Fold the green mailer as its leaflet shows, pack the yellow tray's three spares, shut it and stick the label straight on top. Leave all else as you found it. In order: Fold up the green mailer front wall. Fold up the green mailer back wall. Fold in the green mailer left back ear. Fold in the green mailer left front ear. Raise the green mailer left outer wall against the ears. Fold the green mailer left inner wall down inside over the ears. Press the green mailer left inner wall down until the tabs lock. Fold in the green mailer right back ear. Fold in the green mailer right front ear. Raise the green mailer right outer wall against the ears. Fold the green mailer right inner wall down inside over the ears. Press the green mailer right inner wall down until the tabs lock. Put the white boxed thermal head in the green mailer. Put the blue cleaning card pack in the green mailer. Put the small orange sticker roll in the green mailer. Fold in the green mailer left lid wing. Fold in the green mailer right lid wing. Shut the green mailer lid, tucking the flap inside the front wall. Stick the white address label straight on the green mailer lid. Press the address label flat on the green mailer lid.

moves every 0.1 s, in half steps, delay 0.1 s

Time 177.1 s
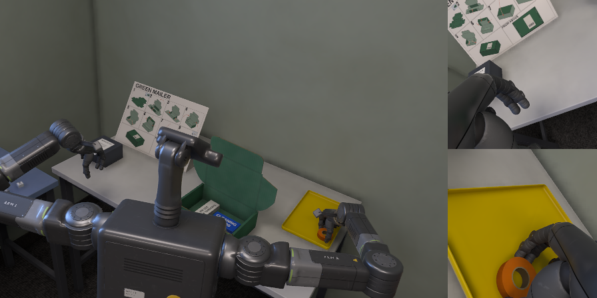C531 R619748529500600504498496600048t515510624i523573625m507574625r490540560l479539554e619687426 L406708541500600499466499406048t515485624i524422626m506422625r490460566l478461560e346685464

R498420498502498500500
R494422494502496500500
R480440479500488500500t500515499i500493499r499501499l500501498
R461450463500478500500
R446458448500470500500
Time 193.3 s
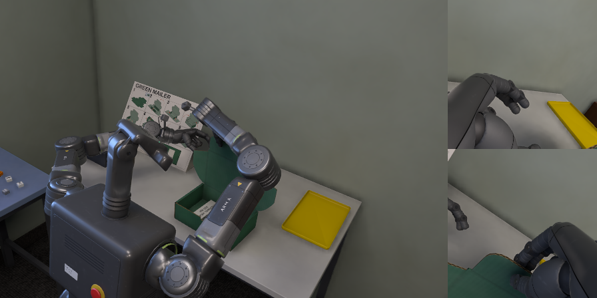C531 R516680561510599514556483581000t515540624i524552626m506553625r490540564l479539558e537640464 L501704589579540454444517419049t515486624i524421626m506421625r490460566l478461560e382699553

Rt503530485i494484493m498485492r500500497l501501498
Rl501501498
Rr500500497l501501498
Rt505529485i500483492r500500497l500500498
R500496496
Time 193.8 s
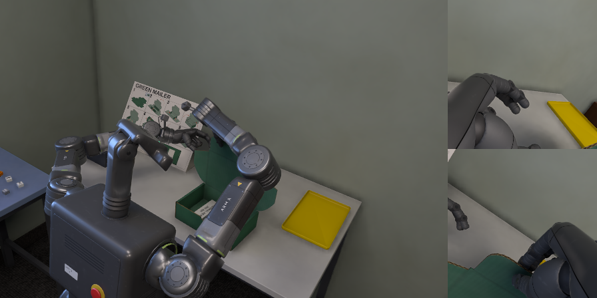C531 R516680561510599514556483581000t514540624i517552625m505552625r490540561l479540555e537640464 L501704589579540454444517419049t515486624i524421626m506421625r490460566l478461560e382699553

Rr500501497l500500498
Ri496485493l500501498
hold
hold
R502504496i502483493r499501499l500501499 L478498478
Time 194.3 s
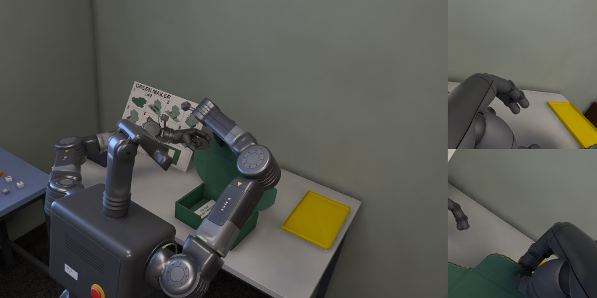C531 R516680561510599514556483581000t514540624i517552625m505552625r490541557l478541552e537640464 L501704589579540454444517419049t515486624i524421626m506421625r490460566l478461560e382699553

R502512498 L457496457
R502512498 L453496437
Rt504529486i499484493r500502499 L473496430
L498498426t501503500
L519498428e490464499
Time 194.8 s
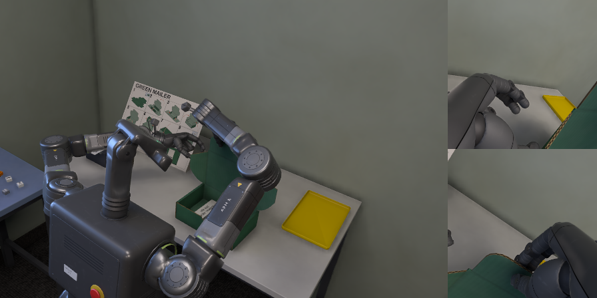C531 R516680561510598515556482581000t515540624i525551626m505552625r490543556l478542551e537640464 L494704577579540454444518419046t514482624i524421626m506421625r490460566l478461560e371697549

Ri495487494 L543498434500500500500t502505501
L554498448
R498512498 L542498469t502504501
L519498486t502503500
hold
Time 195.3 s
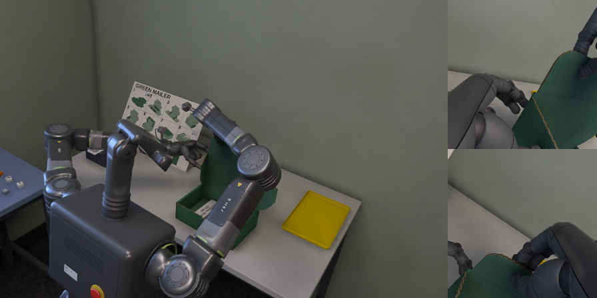C531 R516680561510598515556482581000t516540624i527551626m505552625r490543556l478542551e537640464 L502704566579540454444518419050t514487625i524421626m506421625r490460566l478461560e374686551

hold
Ri493486493 Lt502500500
hold
L504498498t501495500i500506500m500505500
L510498493t500495500
L513498491t500495500i500506500m500505500
L515498491t500495500i500506500m500505500
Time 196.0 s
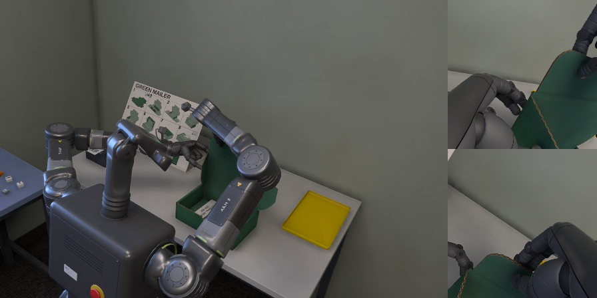C531 R516680561510598515556482581000t515540624i524552625m505552625r490543556l478542551e537640464 L503704565579540454444517419047t515487625i524426626m506425625r490460566l478461560e375685551

L513500493t500495500i500501500m500505500e510492503
L515500493t500495500m500505500e512498505
L516500495t500494500m500505500
Ri496484493 L514498497t500499500m500505500
L512498499t501492499i500506499m500503499r500500499l500499499
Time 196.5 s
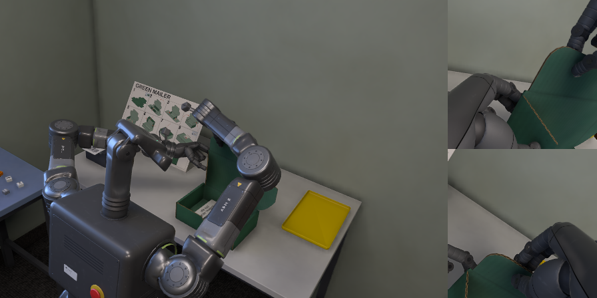C531 R516680561510598515556482581000t515540624i524552625m505552625r490543556l478542551e537640464 L506704564579540454444518419038t515482625i524428626m506431625r490460566l478461560e378683552

L512500499m500501499r500500498l500499498
L512500499t501490498i500506499m500501499e510516503
L510500499t500492499i500504500m500502500r500499498l501500498
L506500500t500493499
L506500500t500494499m500502500
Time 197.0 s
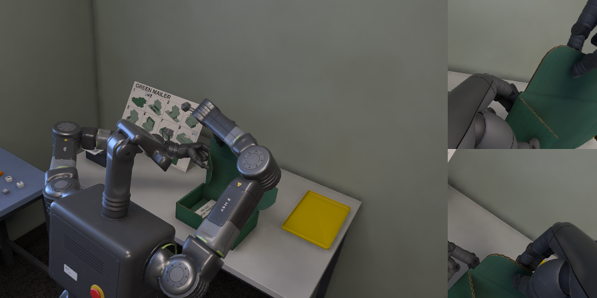C531 R516680561510598515556482581000t514540624i521552626m505552625r490543556l478542551e537640464 L508705564579540454444518419029t516478624i524433625m506434624r490460564l478460558e380685553

L504500498t500493499i499503499m500503499
L504502498
Li500503499m500502500
L504502498t499494499m500502500r500500499
Lt499493499i500504500m500502500r500500498l500499498
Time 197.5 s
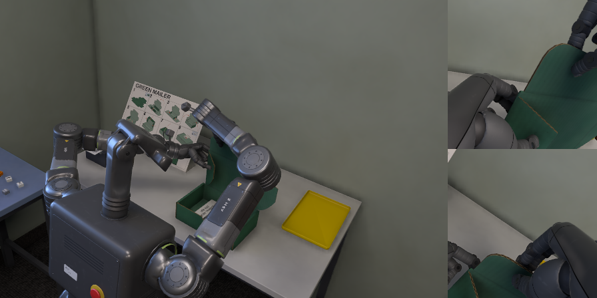C531 R516680561510598515556482581000t514540624i521552626m505552625r490543556l478542551e537640464 L509705564579540454444518419022t516474624i523436625m506438624r490459563l479461557e381686553

Lt499492498i499505499m500503499r500500497
Lt499491498i499506499m500504499l500500498
Lt500490498i499506499m500505499r500499498l500500498
Lt500490498i499507499
Lt500490498i499508498m500506498r499499498l500499499
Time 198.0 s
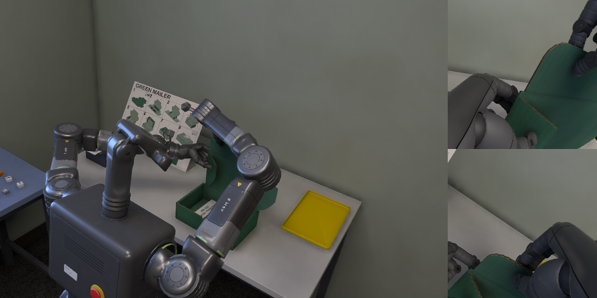C531 R516680561510598515556482581000t514540624i521552626m505552625r490543556l478542551e537640464 L510705564579540454444518419015t516470623i523438625m506440624r490459560l479460554e381686553

Lt500490497i499509497m500507497
Lt501489497i499510497m499508497
Lt501489497i499510497m499508497
Lt501490497i498510497m499508497
Lt501490497i498510497m500508497
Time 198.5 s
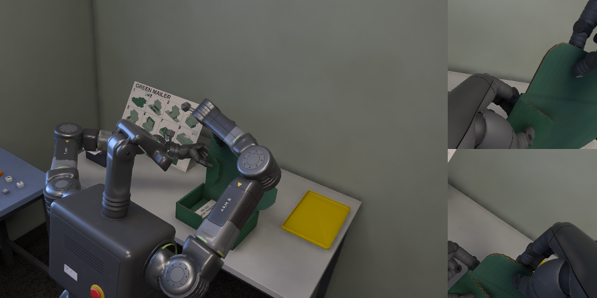C531 R516680561510598515556482581000t514540624i521552626m505552625r490543556l478542551e537640464 L510705564579540454444518419004t516463622i524442624m506444623r490458558l478459553e381686553

Lt501489496i498511496m500509496
Lt501487495i498512496m500510496
Lt501485495i498512496m499510496l501500499
Lt502484494i497513495m499511495
Lt502483493r500500499
Lt502482492i497514494m499512494r500499499l500500499
Lt502481492
hold
Rt504529486 Lt502485494i499512496m500510495r500500499
L498500494t501495498i500504498m500503498r500501500
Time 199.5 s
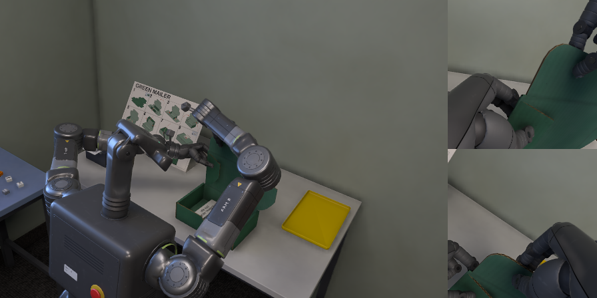C531 R516680561510598515556482581000t514540624i521552626m505552625r490543556l478542551e537640464 L510705564579540454444518419002t516462623i523444625m505446624r490457557l478459552e381686553

L498498494t500501500i500499500m500499500
L498496494t500501500i499499500m500499500
L496496494t500502500i499499500m500499500
L496496494t500502499i499499499m500499499r500499500
L496494496t500505500i499496499m500494499r500500501l500500501
L496494498t500513501i500489499m500487499r500500503l501502503
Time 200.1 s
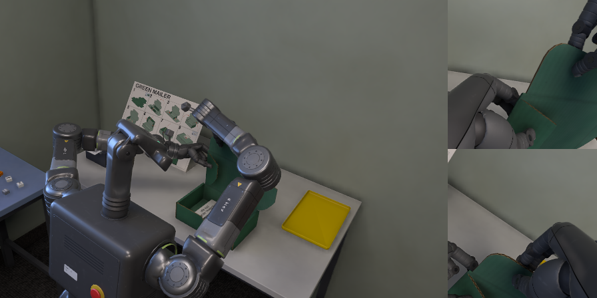C531 R516680561510598515556482581000t514540624i521552626m505552625r490543556l478542551e537640464 L509705564579540454444518419011t516466623i523439626m506441625r490458557l478459552e380686553

L494494498t500521501i500484499m500480499r500501504l501501505
Rt503528487m500485491 L494496496t500524500i501483499m500483500l500500504
L494496498t500520499i501491500m500491500l500500502
L494496498t500513499m500498501r500500502l500500502
L492498501i501501501
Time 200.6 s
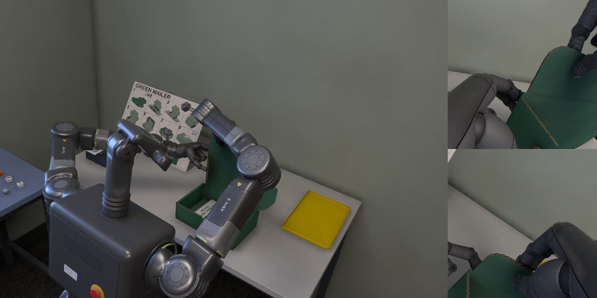C531 R516680561510598515556482581000t514540624i521552626m505552625r490543556l478542551e537640464 L507704564579540454444518419057t515492623i523420624m506420624r490459561l478460556e379685552

L490498499t500501501r500500502e490510497
L488498501t500496501r500500502l500500502
L486498503t500491501
L483498507t500491501r500500502l501500501
L477498514t500493500r500501501
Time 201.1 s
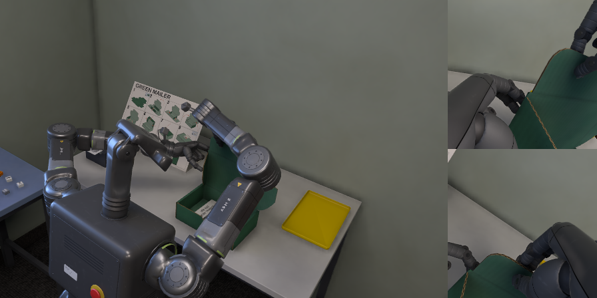C531 R516680561510598515556482581000t514540624i521552626m505552625r490543556l478542551e537640464 L504704565579540454444518419059t515494624i524421625m506420625r490459564l478460559e376686552

L468496523t500496500r500501501
L451496536
L437498545t500498500
L454498532
L481498512
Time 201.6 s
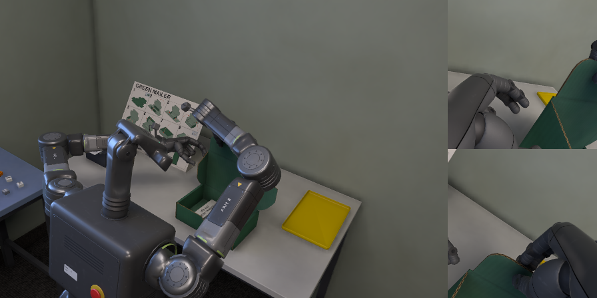C531 R516680561510598515556482581000t514540624i521552626m505552625r490543556l478542551e537640464 L494704572579540454444517419052t515487624i524421625m506420625r490460566l479460559e369695548

L500498498
hold
hold
Rt501515495i500491496m500492496 Lt500495500i500505500m500505500
Rt501500500i500499500m500499500
Rt500499500i500501500m500501500 Li500505500m500505500
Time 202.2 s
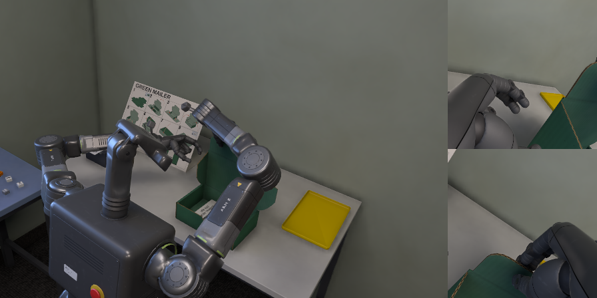C531 R516680561510598515556482581000t513540624i521552626m505552625r490543556l478542551e537640464 L491704574579540454444518419049t515485624i524422625m506421625r490460566l479460559e367696547

Rt500499500i499502500m500501500 Lt500496500i500505500m500505500
Rt500498500i499502500m500502500 Lt500496500i500505500m500505500
Rt500498500i499503500m500503500
Rt500491500i500509500m500509500r500498504l501498502 Lt499500500i500501500m500501500
Rt501486500i501514500m500513500r500499503l500499503 Lt500495499i499503499m500503499r500500499
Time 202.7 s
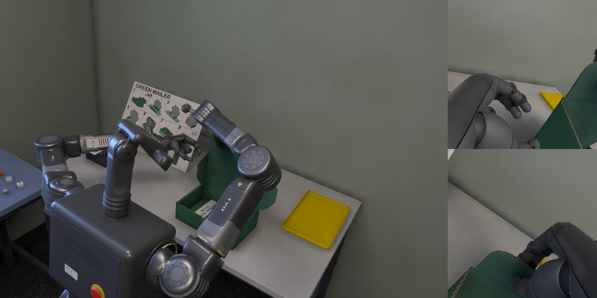C531 R516682561510599514556483581003t514537624i520555626m505555626r490543556l478542551e537641464 L491704574579540454444518419034t515479624i524430625m506429625r490460566l479460559e367696547

Rt501483500i502519500m501517500r500498507l501498506 Lt500499500i499500500m501500500r500500501
Rt501483500i502516500m501517500r500500504l500499504 Lt500498500i500501500m500501500r500500501
Rt501489500i502511499r500500504 Lt500494499i500503499m500503499r500500498l500500499
Rr500500502l500500502 Lt500500501i500499500m500499500r500500499l500501500
Rr500500502 Lt500501500r500500501
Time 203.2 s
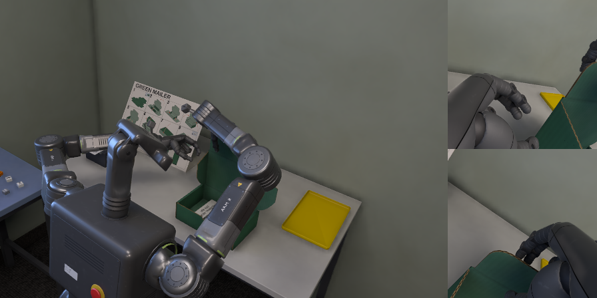C531 R516682561510599514556483581046t515516624i523577626m506577626r490542563l478540557e537641464 L491704574579540454444518419029t515475624i524432625m506431625r490460566l479460559e367696547

Lm500498501r500500501
Rr500500502l500500501 Lt500501500
Rr500499501
Rr500499501
Rr500499501l501500501
R500492496
R500482494
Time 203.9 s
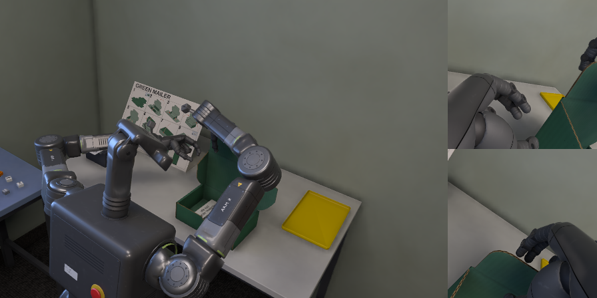C531 R516682561510599514556483581050t515514624i523579625m506579626r490540566l478540559e537641464 L491704574579540454444518419031t515476624i523430625m506430625r490460566l479461559e367696547

R495456488
R490426479e483470485
R495424464502498502500e498466470 L498490496502500502500
R512456447504496504500 L494480494505498508500
R541492431507498508500 L488464495509498515500
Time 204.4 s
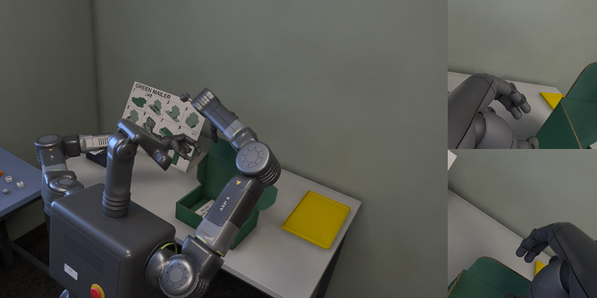C531 R515669556509598515555482581050t515514624i523579625m506579626r490540566l479540559e536636461 L491703574579541454444518419031t515476624i523430625m506430625r490460566l479461559e367695547

R566510419509498513500 L483452493514496521500
R584510413509496517500e595526400 L479442494518494525500e489444493
R588512415512496519500e592536395 L475438492520494529500e492446495
R588512419512496519500e582546393 L475436490520494529500e498452496
R590514423514496521500e576560394 L475436492520494529500
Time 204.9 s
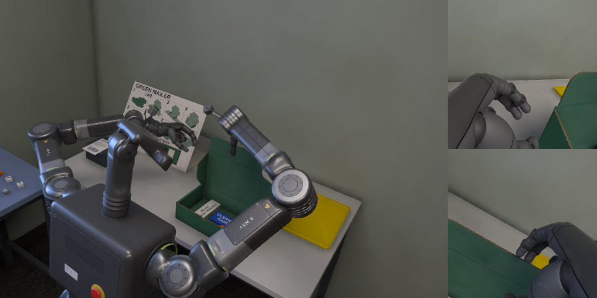C531 R532671537497597524555482581050t515514624i523579625m506579626r490540566l479540559e556639439 L486692573570561464444517419031t515476624i523430625m506430625r490460566l479461559e365684546

R597516428514496521500e566568395 L479440490520494531500
R599518432514496523500e554572396 L483440485521494533500
R598522440516494523500e543576402 L488442481523492532500
R595526453518494525500e532576415 L494448476522492530500
R590532467518494527500e523572432 L511454465524492530500
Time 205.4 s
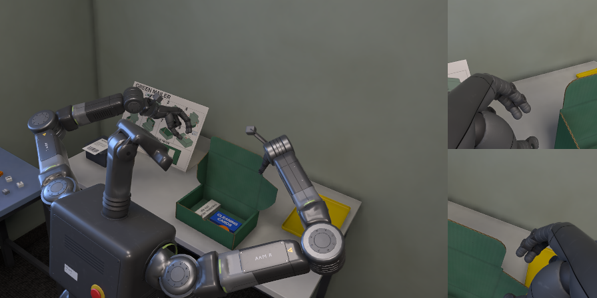C531 R555676522477591535555482581050t515514624i523579625m506579626r490540566l479540559e572656413 L480678571553583482445517419031t515476624i523430625m506430625r490460566l479461559e367672546

R590540477518494529500e516568445 L534460451524492530500
R585546485520494531500 L559464437526494530500
R581554490520494531500 L577470428524494530500
R570552495520494531500 L589472427522494526500
R556550500520494529500 L595478431520494523500e629424482
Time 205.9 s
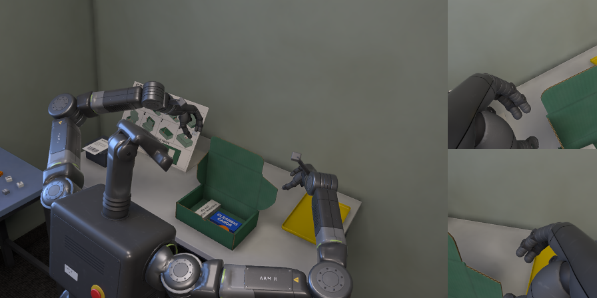C531 R575687518454575547555483582050t515514624i523579625m506579626r490540566l479540559e576673400 L492670558531595503445520419031t515476624i523430625m506430625r490460566l479461559e385656548

R539548507520494529500 L599486436516496521500e632432472
R523544518520494527500 L602492446509496517500e632446464
R512540531518496525500 L603496456505496514500e627464460
R507536544516496523500 L605498462505498512500
R506530552516496521500 L608498464503500510500
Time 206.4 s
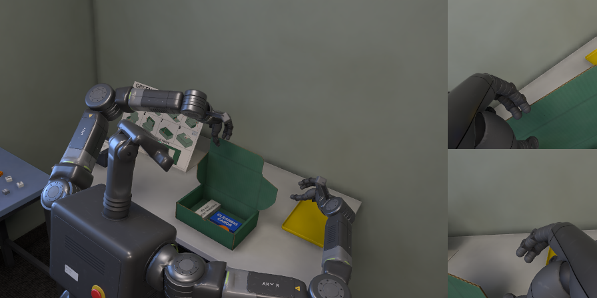C531 R583698522436553555556483581050t515514624i523579625m506579626r490540566l479540559e577685401 L517668545514598513445519419031t515476624i523430625m506430625r490460566l479461559e418641541

R506526554514496519500e501556560 L608500466500500506500
R503520544511498515500e498550552 L584500473500498504500
R500508524e498528530 L543498485
R496498506502500502500e499508510
R494494498
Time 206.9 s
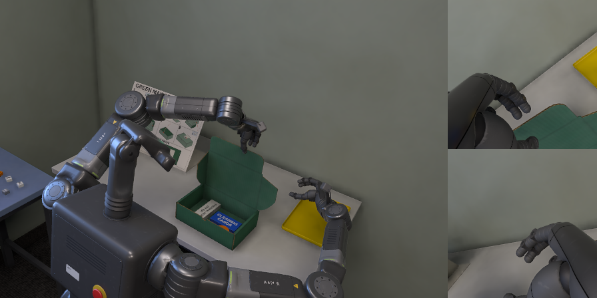C531 R585703533429540558556483581050t515514624i523579625m506579626r490540566l479540559e577696413 L538668539509599514445517418031t515476624i523430625m506430625r490460566l479461559e442640530

hold
hold
hold
R498498500 L498500502
R496498502 L494500502
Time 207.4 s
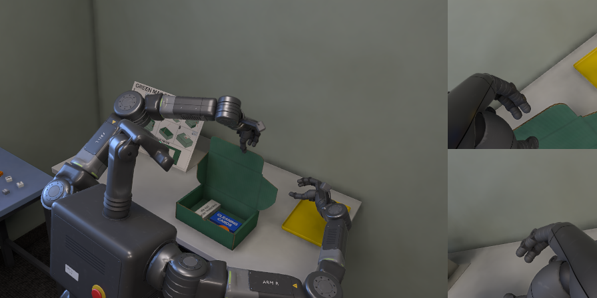C531 R585703532428540557556483581050t515514624i523579625m506579626r490540566l479540559e577696413 L537668539509599514445517418031t515476624i523430625m506430625r490460566l479461559e442640530

hold
hold
hold
hold
R476502522 L509506511500502500500
R453506544500502500500 L518516525
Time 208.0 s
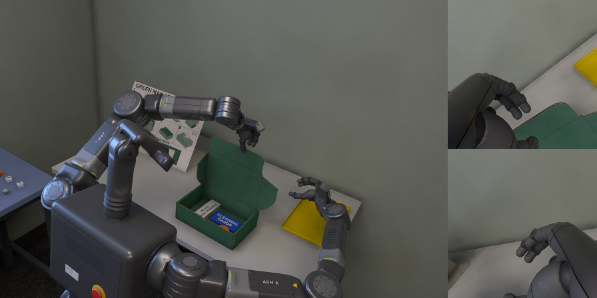C531 R584703533428540557556483581050t515514624i523579625m506579626r490540566l479540559e577696413 L537668539509599514445517418031t515476624i523430625m506430625r490460566l479461559e442640530

R443508546 L516528525
R454504530 L507532515500502498500
R465498513 L502540504e501514510
R470496502 L498542500
R484496497 L498530498
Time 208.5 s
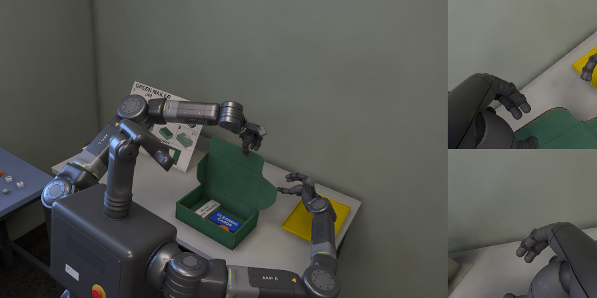C531 R575705541429540558556483581050t515514624i523579625m506579626r490540566l479540559e577696417 L540675544510599514443517419031t515476624i523430625m506430625r490460566l479461559e444644533

hold
L496500500
hold
hold
hold
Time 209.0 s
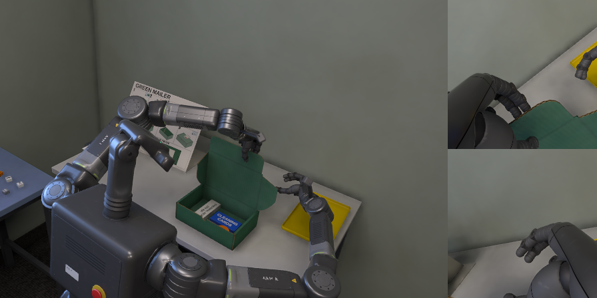C531 R573704541429540558556483581050t515514624i523579625m506579626r490540566l479540559e577696417 L540680544510598514443517419031t515476624i523430625m506430625r490460566l479461559e443646534

R496496500
R494496500 L494494498
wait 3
Lt500497500i500502500m500503500
Lt500495500i500504500m500505500
Lm500505500
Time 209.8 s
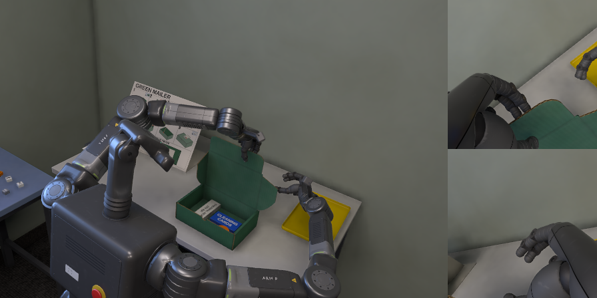C531 R572704541429540558556483581050t515514624i523579625m506579626r490540566l479540559e577696417 L540679544510598514443517419031t515476624i523430625m506430625r490460566l479461559e443645534

Lt500496500i500504500m500505500
Lt500496500i500504500m500505500
Lt500496500i500504500m500505500
Lt500496500i500504500m500505500
Lt500496500i500504500m500505500
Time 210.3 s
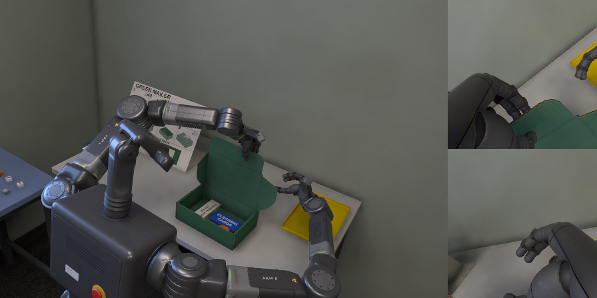C531 R573704541429540558556483581050t515514624i523579625m506579626r490540566l479540559e577696417 L540679544510598514443517419016t515469624i523437625m506439625r490460566l479461559e443645534

Lt500496500i500504500m500505500
Lt500496500i500505500m500505500
Lt500496500i500505500m500505500
Lt500496500i500505500m500505500
Lt500496500i500505500
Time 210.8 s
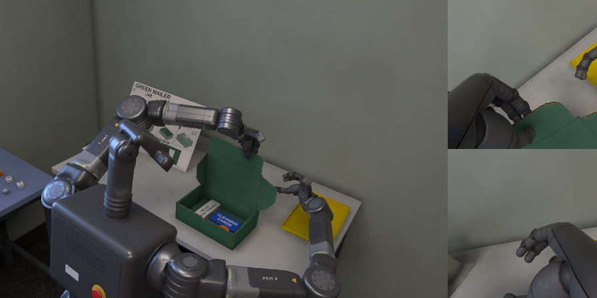C531 R573704541429540558556483581050t515514624i523579625m506579626r490540566l479540559e577696417 L540679544510598514443517419004t515463624i523443625m506446626r490460566l479461559e443645534

Lt499500500i500505500m500500499
Lt501489496i499504498m500506496r500500499
Lt502478490i498509495m499512493r500500497l501499498
Lt504469484i497512493m498516491
Lt504471486r500500497l501500497
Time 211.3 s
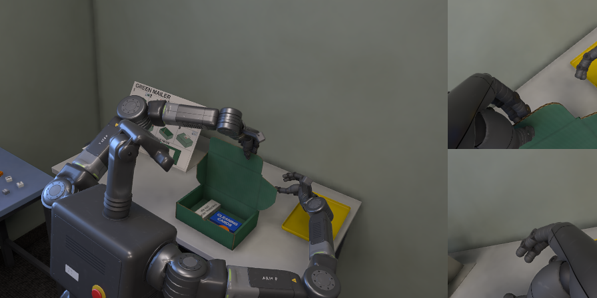C531 R573704541429540558556483581050t515514624i523579625m506579626r490540566l479540559e577696417 L540679544510599514443517419000t515461624i523447625m507448625r490460565l479461559e443646534

Lr500500497l500500497
hold
Lt503472486r500500497l500500498
Lr500500497l500499498
R491498485 L498502500
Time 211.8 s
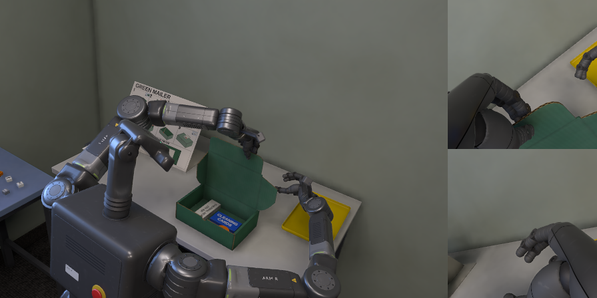C531 R573704541429540558556483581050t515514624i523579625m506579626r490540566l479540559e577696417 L540679544510599514443517419000t516460624i524447624m508448625r490460560l479461555e443646534

R481498457 L498510502r500499498l500499498
R467498438 L498512502
R451498442e499482436 L498512500
R437500461t500499500 Lr500499498l500499499
R427498484
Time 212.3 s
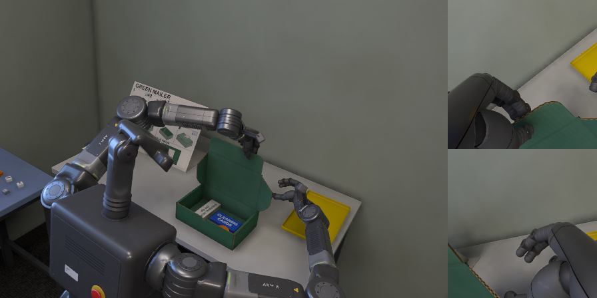C531 R566704530429540558557483581046t515518624i523579625m506579626r490540566l479540559e577694406 L540680544511598514443518419000t516460624i524447624m508448625r490459558l478459552e443646534

R424498506t500495500
R426498528 Lr499498499l500499499
R442498533t501494501
R467498521t501494501
Rt502496501
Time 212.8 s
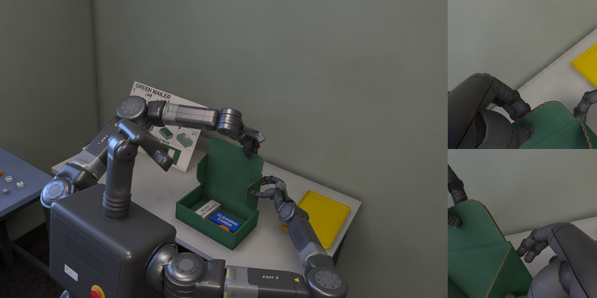C531 R550705533429540558556483581051t514513624i523579625m506579626r490540566l479540559e578686408 L540680544511598514443518419000t516459623i524447624m508448625r490457556l478458551e443646534

hold
Rt502500500
Rt502501500
R496498502i500498501m500497500
R492498507t501505500i500495501m500495500
R487498509i500495500m500494500
